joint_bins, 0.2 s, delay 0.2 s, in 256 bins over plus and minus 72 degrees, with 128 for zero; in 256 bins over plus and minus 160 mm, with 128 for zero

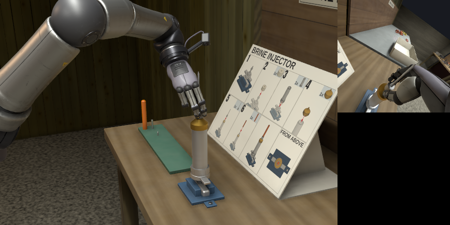R joints 151 36 28 97 -76 -100 157, 472 -313 204, 24 -15 -96, -53 -85 0, 21, tips 13 22 104, 20 56 105, 5 56 105, -8 36 47. Torso joints 688. Base. Camera -136 -1048 541, 55 77 -34, 80 -59 -4

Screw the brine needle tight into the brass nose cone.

133 157 136 137 109 134 86 84 127 127 128 128 128 128 128 128 128 128 128 129 127 128 128 128
